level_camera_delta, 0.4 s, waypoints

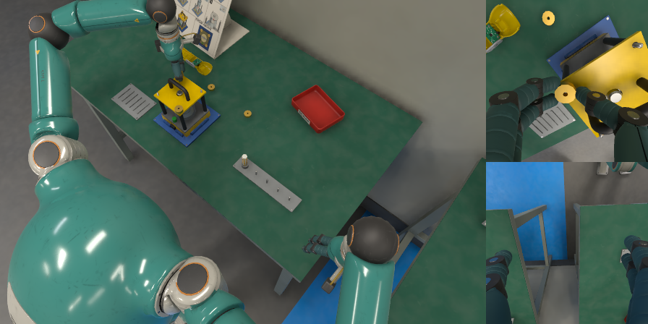R 184 764 138, 0 100 1, -76 -1 65, 126, tips 0 -75 146, 12 74 147, -12 74 147. L -213 815 723, 0 100 0, 19 0 -98, 17, tips 0 18 144, 12 -16 146, -12 -17 146. Base. Camera 968, -2 89 46, 100 2 0

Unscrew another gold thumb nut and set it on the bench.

R500500500i500500500 L502499500499415500483t500489496i500510496m500512496 B500500500
